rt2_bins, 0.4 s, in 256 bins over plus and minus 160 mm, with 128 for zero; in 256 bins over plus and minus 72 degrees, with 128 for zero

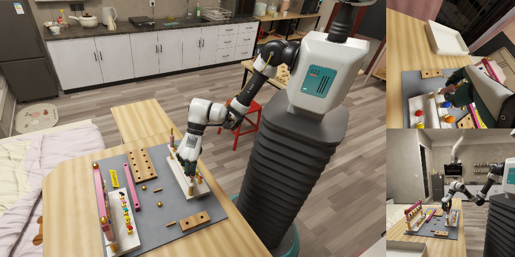R 459 -262 177, 0 0 -100, 96 27 0, 13, tips 15 32 124, 24 60 125, 7 60 125, -10 42 56, -22 42 51. Base. Camera 929 23 801, -67 -42 -62, -56 83 5

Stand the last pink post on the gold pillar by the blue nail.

0 128 128 122 127 128 128 254 128 128 128 128 128 128 128 128 128 128 128 128 128 128 128 128 128 128
